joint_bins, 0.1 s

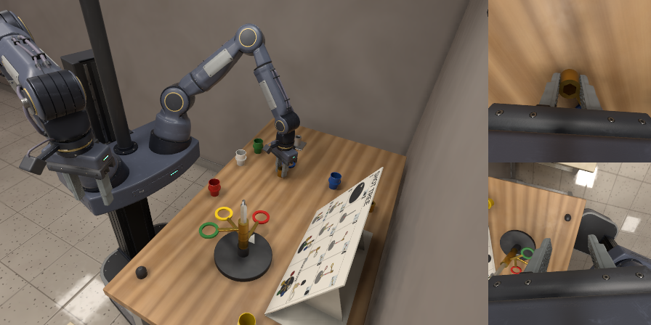R joints -45 12 -52 83 -10 87 54, 422 -299 359, 0 0 -100, -87 -50 0, 54. L joints 36 38 13 101 -43 41 -100, 433 385 20, -1 0 -100, -96 28 1, 27. Torso joints 580. Base. Camera 956 -454 816, -51 60 -61, 75 66 2

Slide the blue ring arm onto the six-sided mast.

128 128 128 128 128 128 128 125 130 125 131 128 131 130 124 45 128 128 128 128
